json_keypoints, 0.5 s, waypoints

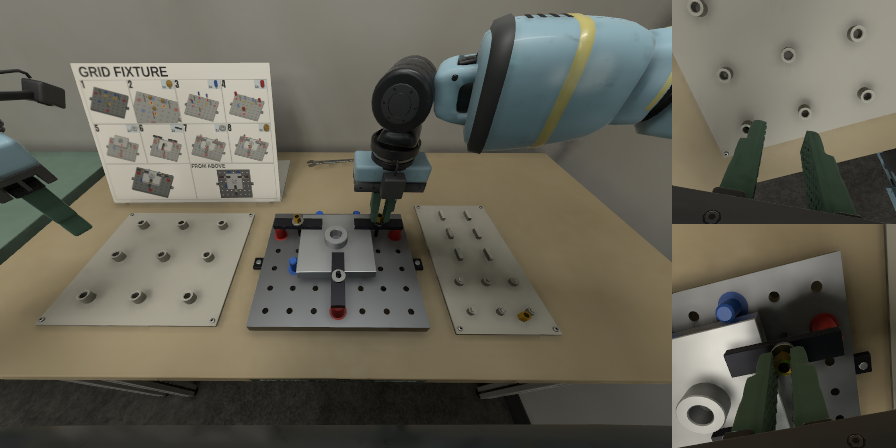R 514 -85 78, 0 0 -100, -2 -100 0, 12. L 425 365 159, 0 0 -100, -51 -86 0, 29. Base. Head 0 48. Camera 215 0 384, 67 0 -74, 0 -100 0
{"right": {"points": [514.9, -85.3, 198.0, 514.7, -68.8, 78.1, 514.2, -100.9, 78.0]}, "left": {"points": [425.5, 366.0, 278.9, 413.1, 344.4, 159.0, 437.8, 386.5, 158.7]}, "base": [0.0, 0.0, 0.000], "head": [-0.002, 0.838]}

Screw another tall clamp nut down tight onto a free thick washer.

{"right": {"points": [514.7, -85.8, 196.9, 522.8, -81.4, 76.8, 505.0, -90.6, 77.0]}, "left": {"points": [425.4, 365.9, 278.9, 412.9, 344.2, 159.1, 437.6, 386.3, 158.8]}, "base": [-0.1, -0.1, 0.000], "head": [-0.005, 0.837]}
